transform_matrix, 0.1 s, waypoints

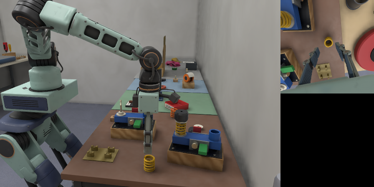R 516 -227 102, -1 1 -100, 9 -100 -1, 60. Base. Camera 603 -909 483, -16 94 -29, 99 16 -1
matrix: 0.996 0.086 -0.010 0.516 0.086 -0.996 0.006 -0.227 -0.010 -0.007 -1.000 0.102; gripper: 0.060
base: 0.000 0.000 0.000

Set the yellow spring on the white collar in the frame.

matrix: 0.997 0.078 -0.011 0.519 0.078 -0.997 -0.003 -0.232 -0.011 0.003 -1.000 0.100
